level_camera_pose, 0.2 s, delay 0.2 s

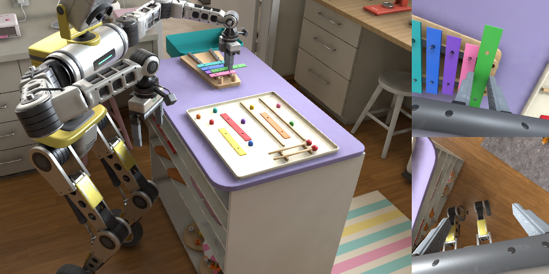R -146 701 1022, 0 100 0, -40 0 -92, 110. L 117 852 1756, 1 100 0, 40 0 -91, 25. Base. Camera 1719, 1 58 82, 100 -2 0
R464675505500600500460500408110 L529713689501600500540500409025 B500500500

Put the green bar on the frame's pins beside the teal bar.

L516712714500600500541500409000
